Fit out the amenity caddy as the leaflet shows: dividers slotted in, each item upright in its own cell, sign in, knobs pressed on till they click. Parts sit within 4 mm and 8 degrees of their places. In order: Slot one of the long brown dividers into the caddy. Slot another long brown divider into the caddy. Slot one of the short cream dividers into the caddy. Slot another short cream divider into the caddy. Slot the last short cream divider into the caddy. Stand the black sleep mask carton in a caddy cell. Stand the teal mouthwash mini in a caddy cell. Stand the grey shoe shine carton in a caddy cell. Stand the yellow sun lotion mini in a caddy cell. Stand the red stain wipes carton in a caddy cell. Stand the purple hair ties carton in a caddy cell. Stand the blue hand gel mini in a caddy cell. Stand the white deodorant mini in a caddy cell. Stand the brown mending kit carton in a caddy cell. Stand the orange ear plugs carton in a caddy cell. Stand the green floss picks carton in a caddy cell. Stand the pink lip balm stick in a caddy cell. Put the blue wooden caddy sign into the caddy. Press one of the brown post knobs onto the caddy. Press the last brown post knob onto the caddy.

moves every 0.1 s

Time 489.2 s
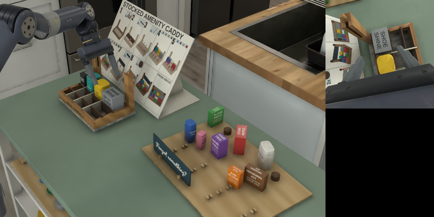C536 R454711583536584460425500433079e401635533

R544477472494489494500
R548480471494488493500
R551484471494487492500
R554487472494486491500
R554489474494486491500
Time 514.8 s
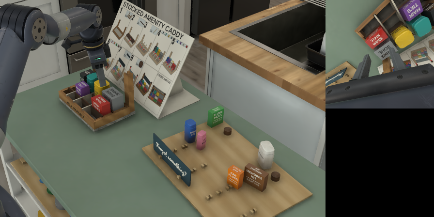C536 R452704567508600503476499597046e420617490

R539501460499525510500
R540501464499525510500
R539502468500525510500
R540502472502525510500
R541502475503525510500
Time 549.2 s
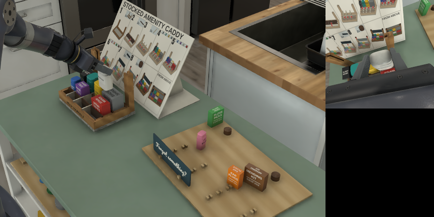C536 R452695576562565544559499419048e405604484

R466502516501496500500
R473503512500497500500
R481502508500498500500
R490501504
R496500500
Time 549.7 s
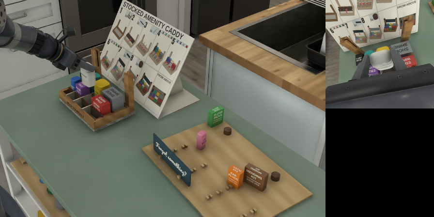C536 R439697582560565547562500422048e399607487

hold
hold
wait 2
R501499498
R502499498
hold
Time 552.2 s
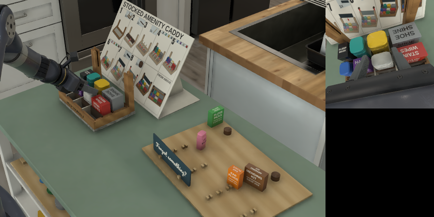C536 R439719582560565547562500422056e400619496

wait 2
R500498499
R501488498
R503478496500501500500
R509472489499504501500
R516472481498507502500
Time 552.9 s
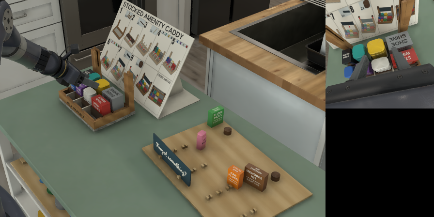C536 R442710579561566544559499420056e400614492

R525473471498511504500
R533477461497515505500
R537483454497519506500
R537490450497521507500
R536496447497523508500
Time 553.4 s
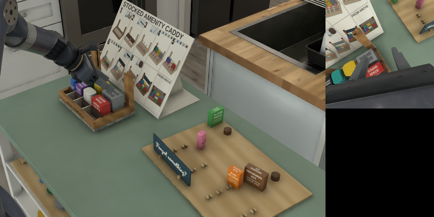C536 R458701559564573524535500406056e407603482

R535500445498524509500
R534501444498525509500
R533501443499526510500
R531502443500528510500
R529502444501530511500
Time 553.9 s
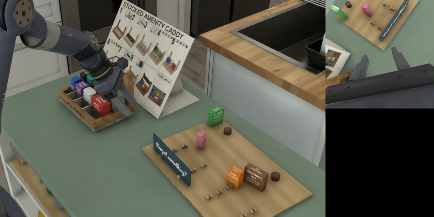C536 R478702526551586490482500402056e418598473

R526502448503530511500
R526502451504532511500
R525503458505532510500
R525503465507532509500
R526504471508532509500
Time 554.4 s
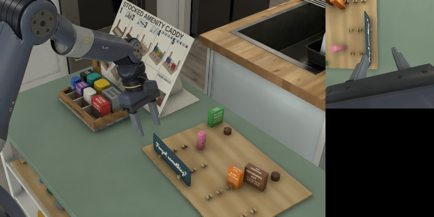C536 R492704503521595478429500430056e432599465

R529504476509532508500
R533504481511532506500
R538505486512533505500
R543506490512533504500
R549507492512534502500
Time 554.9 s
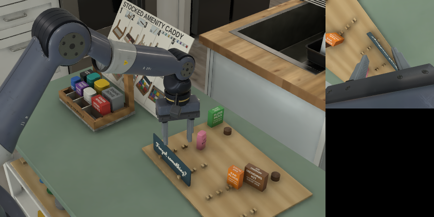C536 R513707496500600493401499486056e449607458

R553507494512532500500
R557507495512531498500
R560508494512530497500
R559509493510527496500
R557509492509525496500
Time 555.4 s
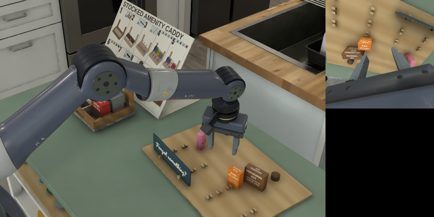C536 R545712492505599512409500541056e467624453

R553510492508522495500
R545510492506518495500
R537511492504515496500
R526512494503510497500
R518512496502506497500
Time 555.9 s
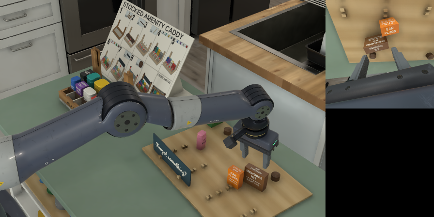C536 R565718488515597519424499565056e477645450

R509507498501503498500
hold
hold
hold
hold
hold
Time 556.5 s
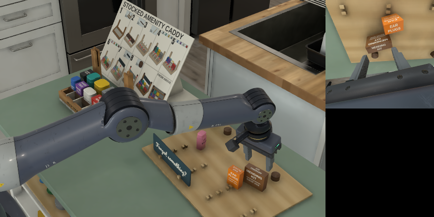C536 R567720488517597519425500567056e478648449

R498499500
hold
R498499500
R499499500
hold
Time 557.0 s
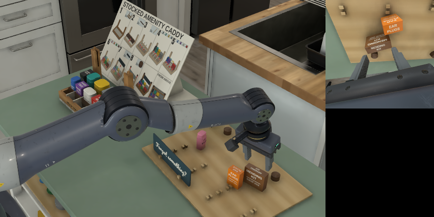C536 R567720488517597519425500566056e478648449

R499499500500500500523
hold
hold
hold
hold
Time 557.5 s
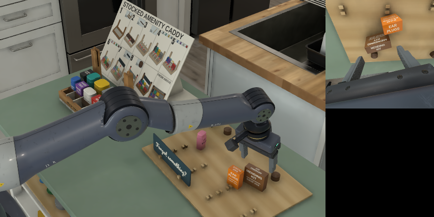C536 R567720489517597519425500566079e478648450

hold
R499501499
R499510499501500499500
R499519499
R499520499
R499517499
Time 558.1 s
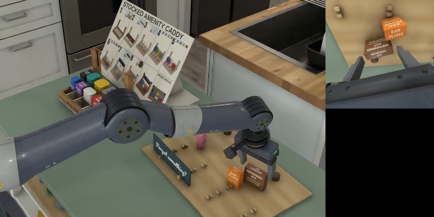C536 R567726488517597519425500566079e479650449

R499510499
hold
R499499500
hold
R499499500500500500497
hold
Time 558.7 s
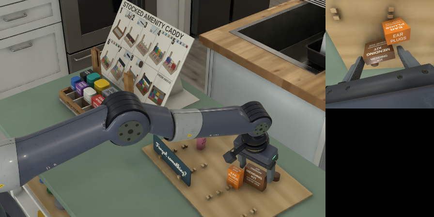C536 R567729488517597519425500566079e479651450

hold
R499499499500500500497
hold
R500499499500500500497
hold
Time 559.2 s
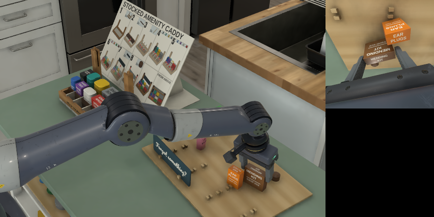C536 R567729488517597519425500566070e479651449

R499499500500500500497
hold
R499499500500500500497
hold
hold
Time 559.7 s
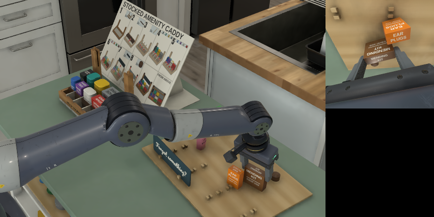C536 R567729488517597519425500566065e479652450

R499499499501500499497
hold
R499498499500500500500
R497489501
R494478503
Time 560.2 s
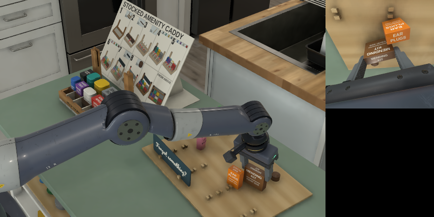C536 R566728489517596520425500566065e478650449

R487470506
R478469511500501500500
R467469518
R458471525500502500500
R453477527
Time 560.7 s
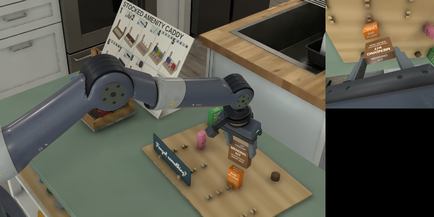C536 R555713495518596520426500567065e469627453

R450481529500502500500
R450485528500502501500
R449489529500502501500
R448492530500502500500
R447494530500502500500
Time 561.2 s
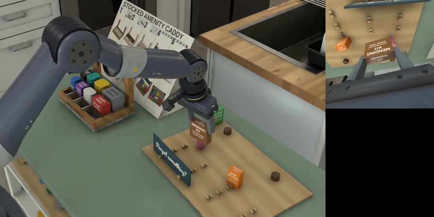C536 R525705513519596519429500571065e452609459

R447496530
R448499530500502501500
R448500530
R448499530500502500500
R447499530500502500500
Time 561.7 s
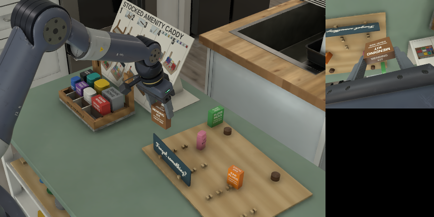C536 R497704530520596518432501573065e437602466

R447499530500502500500
R449499529501502500500
R448499530501502501500
R449499529500502501500
R449499529500502500500
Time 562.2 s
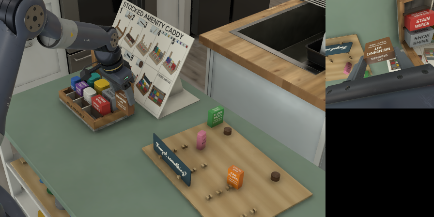C536 R471704545520596517435500576065e423601474

R452499527
R455500525500501501500
R462502522500502501500
R469504518
R477507512
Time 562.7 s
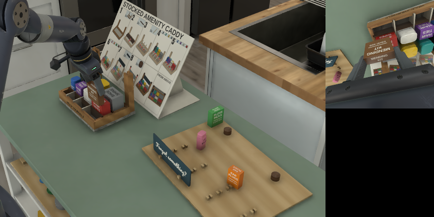C536 R447705559520597516437501578065e413604481

R485508507501500500500
R493506503
hold
R500499499
hold
hold
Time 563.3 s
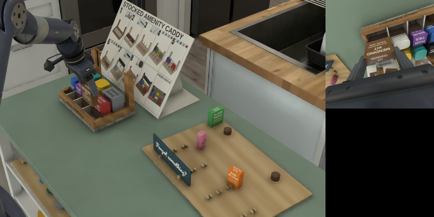C536 R441708563521596517437500578065e411605483

hold
R501499498
hold
R501498498
hold
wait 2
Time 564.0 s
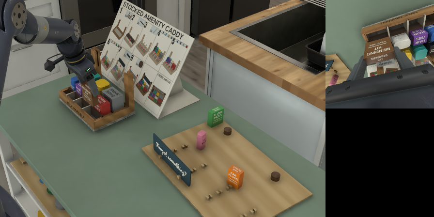C536 R441708562520596517437500578065e411605483

R500508499
R501518499
R501526499
R500529499
R500528499
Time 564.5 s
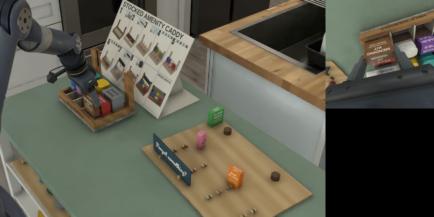C536 R442720563521596516437500578065e412610487

R500523499500500500500
R500517498
R500511499
R500506499
hold
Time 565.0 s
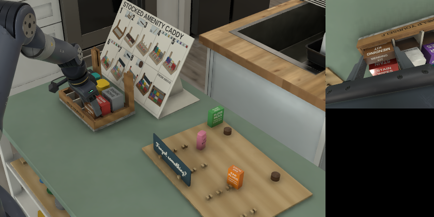C536 R442727563521597516437500578065e413615491

hold
hold
R500499499500500500507
hold
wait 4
R500492498
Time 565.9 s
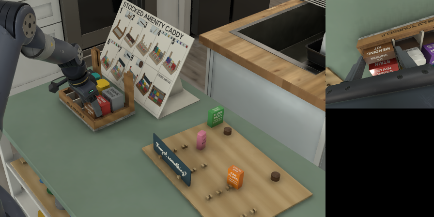C536 R442727563521597516437500578072e413615491

R500481498
R502473497
R505472496
R513475490
R523480483499499501500
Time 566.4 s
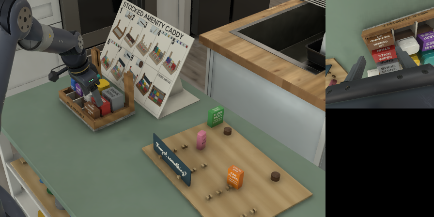C536 R444715561521597516437500578072e413608485

R535486475
R544493469499499502500
R549497465498498502500
R553499463498498502500
R553500463498498502500
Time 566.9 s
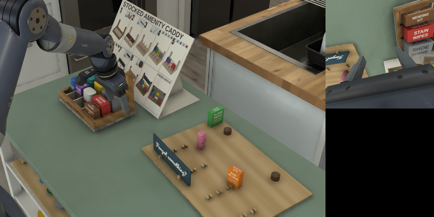C536 R465712546517597514435500576072e426604476

R553500463
R553500463499499501500
R553501463498498502500
R553502462498498502500
R551501464499499501500
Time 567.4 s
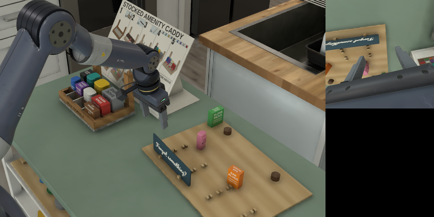C536 R497713525512599512433500574072e441607468

R553501463498499501500
R552502464498498501500
R553503463498498501500
R551503464498499501500
R551504463498499502500
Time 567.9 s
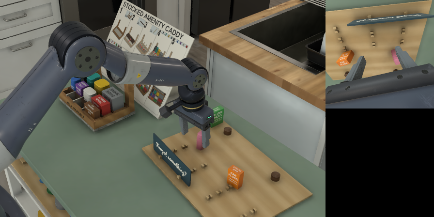C536 R524714507510599509430500572072e458616460

R548505466499498501500
R544506469499499501500
R537506474499499501500
R530507479499499500500
R521508484499499500500
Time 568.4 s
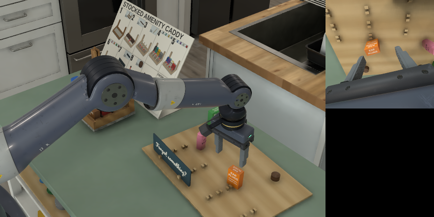C536 R549718490506600507429499570072e471633453

R512506490
R505502496
hold
hold
hold
hold
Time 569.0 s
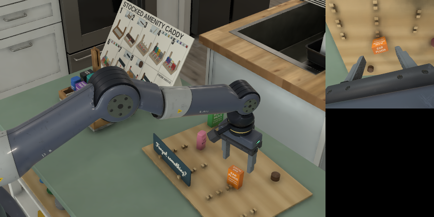C536 R552720488506600507428500570072e473637452

hold
R498499501
hold
hold
hold
R499510499500500500481
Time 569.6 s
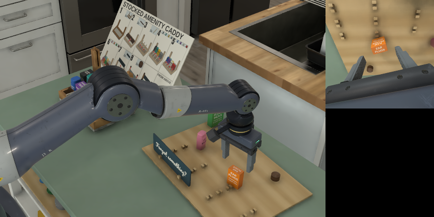C536 R552720488506600507428500570072e473637453

R499521499
R499523499
R499518500
R499509500
R499503500
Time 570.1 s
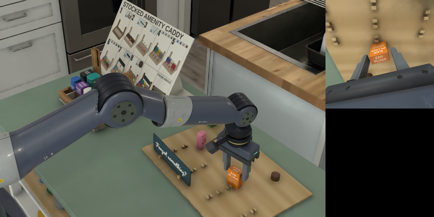C536 R552729488506600506428500570053e475642453

hold
R499499499
R499498499500500500497
hold
hold
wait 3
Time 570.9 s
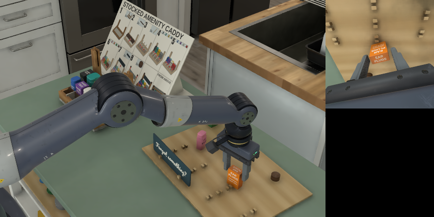C536 R552729488506600506428500570053e475642453

R499500499500500500497
R499500499500500500497
R499499500500500500497
R499499500500500500497
R499499500500500500497
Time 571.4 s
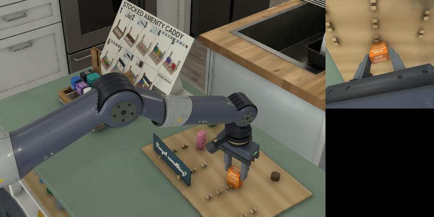C536 R552729488506600506428500570044e475642453

R500499499500500499497
R500499499500500499497
R499499499500500500497
hold
hold
R499497500
